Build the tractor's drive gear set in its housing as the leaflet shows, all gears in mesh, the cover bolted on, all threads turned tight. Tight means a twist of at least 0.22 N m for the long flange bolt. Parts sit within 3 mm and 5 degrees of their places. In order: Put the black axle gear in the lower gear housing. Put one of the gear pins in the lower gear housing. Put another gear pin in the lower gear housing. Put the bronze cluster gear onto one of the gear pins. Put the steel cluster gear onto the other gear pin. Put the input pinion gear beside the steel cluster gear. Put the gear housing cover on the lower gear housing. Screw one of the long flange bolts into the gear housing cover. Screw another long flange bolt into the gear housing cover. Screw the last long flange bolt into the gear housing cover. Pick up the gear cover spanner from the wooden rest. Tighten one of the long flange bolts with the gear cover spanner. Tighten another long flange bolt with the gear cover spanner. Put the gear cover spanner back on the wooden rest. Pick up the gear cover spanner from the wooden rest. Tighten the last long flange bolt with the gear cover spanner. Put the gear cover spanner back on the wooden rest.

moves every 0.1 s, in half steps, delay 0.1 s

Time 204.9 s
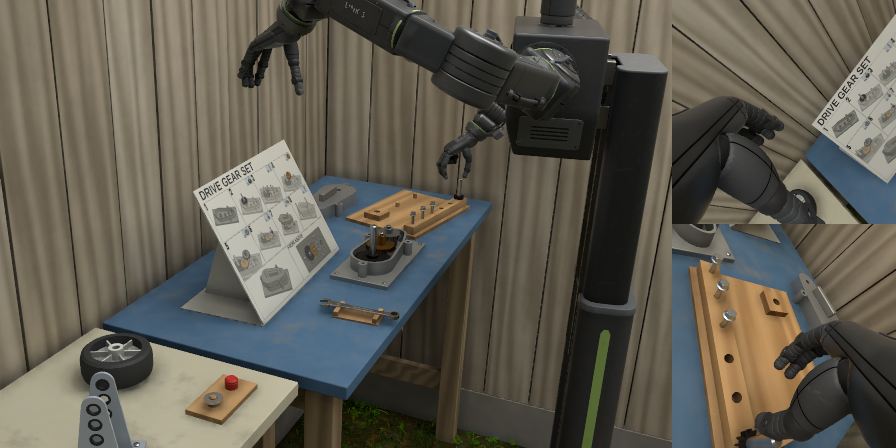C522 R586669769500600500401500489041t512512605i520566605m506566606r492534556l482533550e648566755 L476571581500600500579500439081t513510603i518411604m503410605r489410602l476412586e548552521

R528500539e523518490
hold
hold
hold
hold
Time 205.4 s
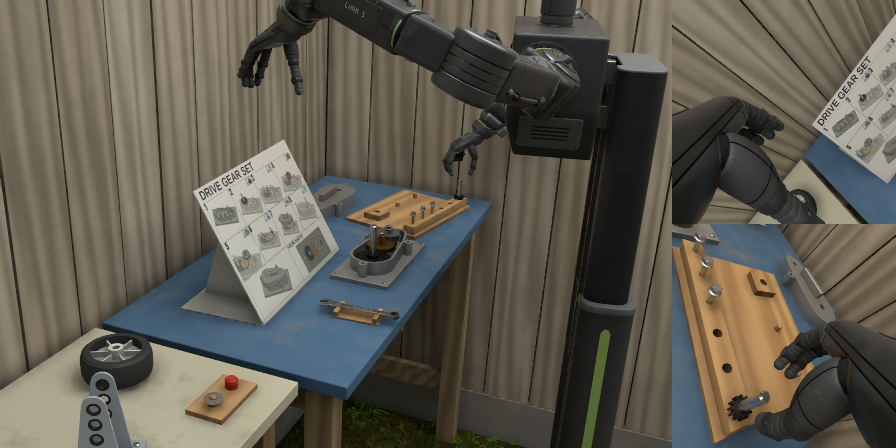C522 R590669775500600500400500494041t512512605i520566605m506566606r492534556l482533550e652569752 L476571581500600500579500439081t513510603i518411604m503410605r489410602l476412586e548551521

hold
R503506497t500504500i500496500m500495500
R503516497t500505500i500495500m500494500
R503524497t500505500i500495500m500494500
R501526499500502500500t500505500i500495500m500494500e497526500
R501526499t500504500i500495500m500494500e503530497
R503524500t500504500i500495500m500494500
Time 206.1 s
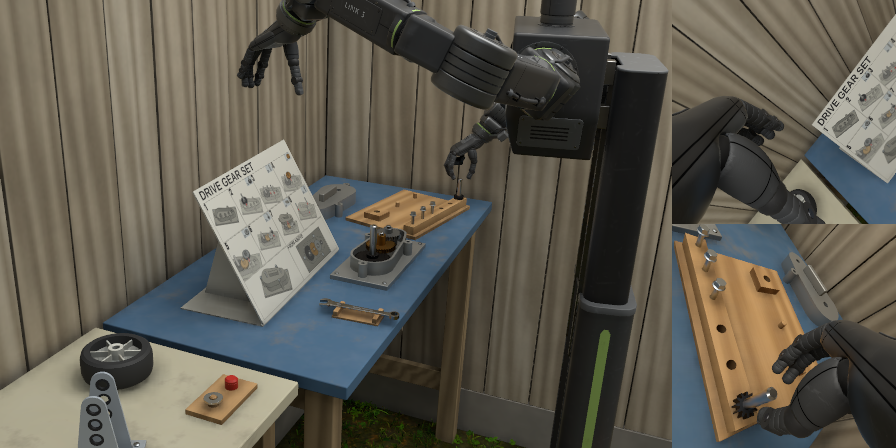C522 R590672775500600500400500494029t512517605i520560605m505559606r492534556l482533550e652572752 L476571581500600500579500439081t513510603i518411604m503410605r489410602l476412586e548551521

R503520500t500505500i500495500m500494500
R501514499t500505500i500495500m500494500
Rt500505500i500495500m500494500
R501504499t500505500i500495500
Rt500505500i500495500
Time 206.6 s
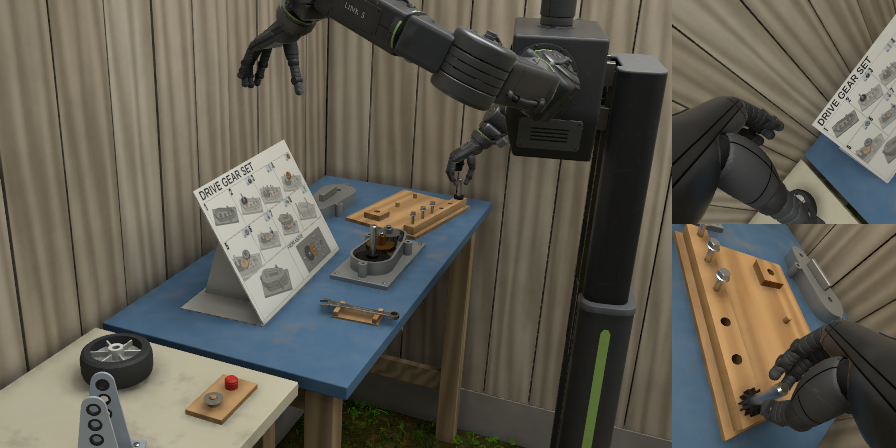C522 R590676775500600500400500495016t513523605i520553605m505551606r492534556l482533550e652576752 L476571581500600500579500439081t513510603i518411604m503410605r489410602l476412586e548552521

Rt500505500
Rt500503499i499499500m500497499
Rt501506498i499498499m500495498r500500498l500500498
Rt500504498i499499499
Rt500506498i500497499m499494498r500500497
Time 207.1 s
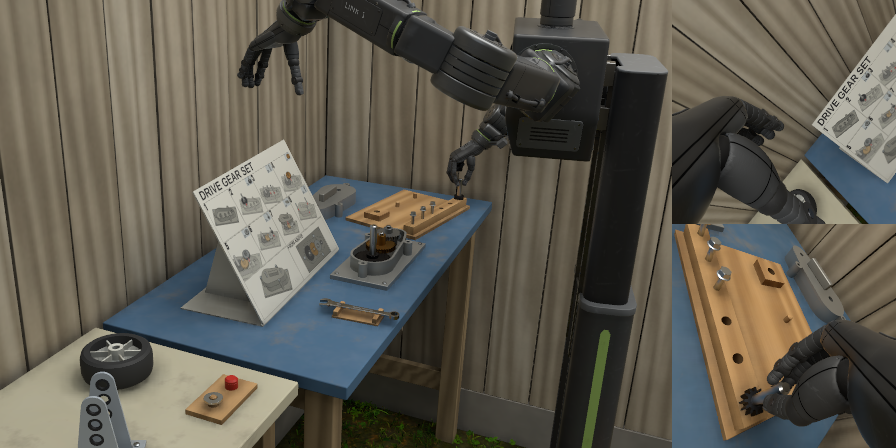C522 R590677775500600500400500495006t513528604i520548605m506548606r492534555l482533550e652576752 L476571581500600500579500439081t513510603i518411604m503410605r489410602l476412586e548552521

R501494499t500508498i500496499m499493498l501500498
R501474499t500510497r500500498e516486491
R499450496500496500500r500500498l501501498e520470489
R478444479500488500500t500509497i499497499r500500498l500500498
R452448460500478500500t500507498m500496497r500500498l500500498
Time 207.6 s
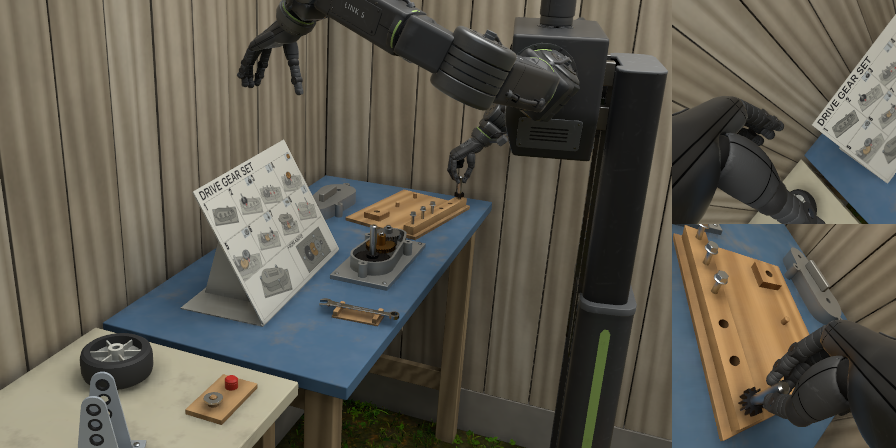C522 R590674775500600500400500495004t513529604i520547605m505546606r492534552l483533547e654575751 L476571581500600500579500439081t513510603i518411604m503410605r489410602l476412586e548552521

R423464441500468500500r500500498l500500498
R405478430500464500500m500495497r500501498
R397486424500462500500t500509497l500501499
R395490420500460500500t500511496i499495498m499494497r500501499l500501499
R397492416500460500500r500501499
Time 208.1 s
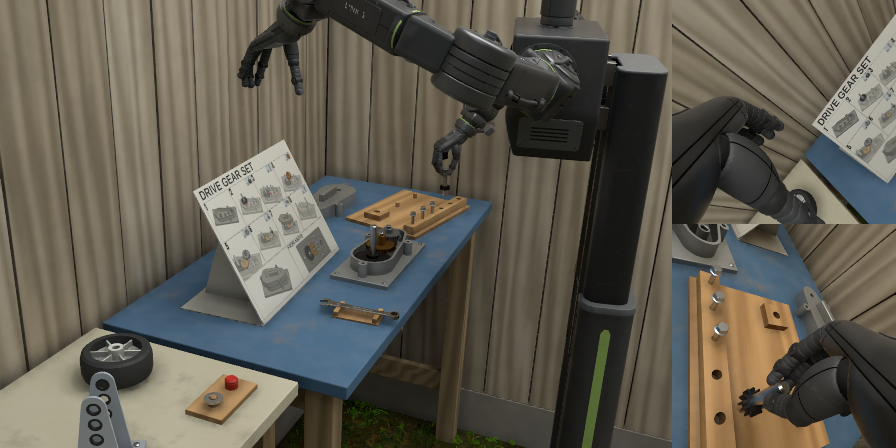C522 R576667765500600500403501475004t513529604i520547605m505546605r492534549l482534544e646569756 L476571581500600500579500439081t513510603i518411604m503410605r489410602l476412586e548552521

R400492413500460500500m499493497l500501499
R409492405500462500500t500511496r499501499
R419492395500462500500t500512496i498494498
R433492384499462501500
R448492379499462501500r500501499
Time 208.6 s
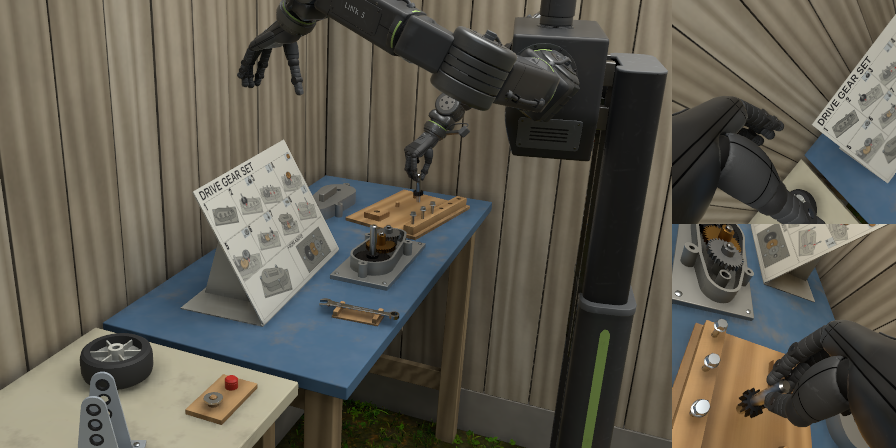C522 R558666750501600501412501453003t513530604i520547605m504545605r492535548l482535543e630572761 L476571581500600500579500439081t513510603i518411604m503410605r489410602l476412586e548552521

R455492375499462501500
R461492373500460500500t500511497
R461492373500460500500e419524504
R462492374500462500500t500510497i499494498e411528498
R464492386500466500500t500508497i500496498m501495497
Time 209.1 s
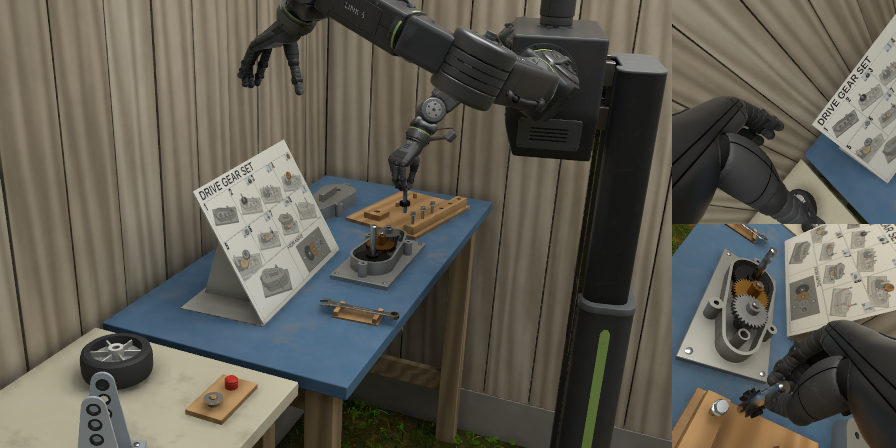C522 R546665723501600500430501429003t513530604i519547605m504545605r491536547l482535543e617577763 L476571581500600500579500439081t513510603i518411604m503410605r489410602l476412586e549552521

R471494398500472500500t499506498i500497499m501496498
R477494417t499504499i500498499m501497499r500499501l500499501
R484494436r500499502
R492496459499496501500i499497499
Ri499498499l501500501
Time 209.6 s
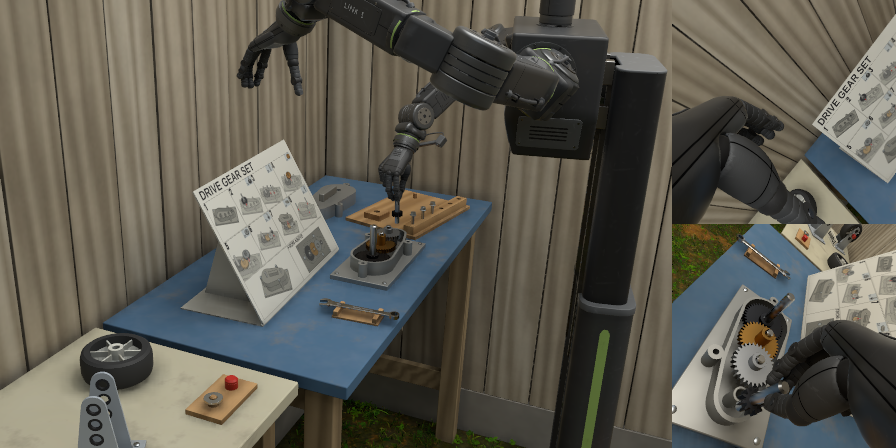C522 R540664704501600501443502418005t512529605i520547605m506546606r492535548l482534543e603582762 L476572581500600500579500439081t513510603i518411604m503410605r489410602l476412586e549552521

R500498492t499503499i499499500m499497499r500500501l501500502
Rm499498499r500499502
Rt500502499r500499502l500499502
Ri500499500r500499502l500499502
R501500499500498500500r500500502
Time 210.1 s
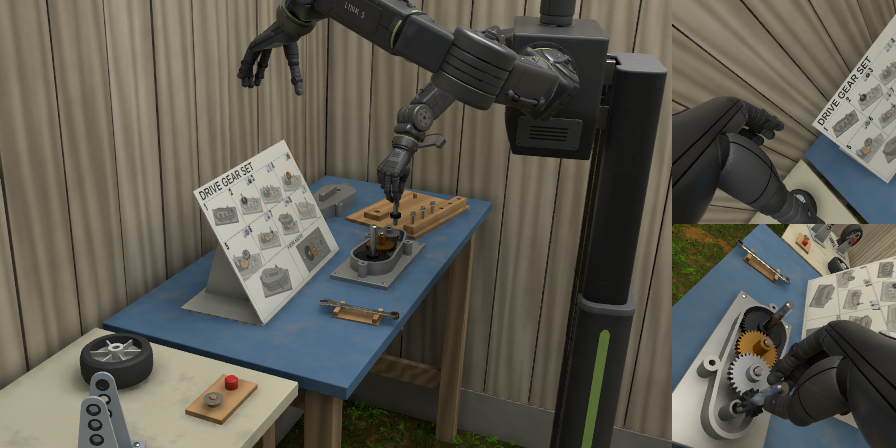C522 R540664701501600500444501417006t512528605i520548605m505546606r492535550l482534546e601583761 L476571581500600500579500439081t513510603i518411604m503410605r489410602l476412586e549552521

R500502500497490500500t500505499i500498499
R500506500497478500500t500507498i499497498m500496498r500501500
R500508500494470500500t500508498r500500498l500501498
R500510500493466501500i499497499
R500510500t501510497i499495499m500495497r500500498
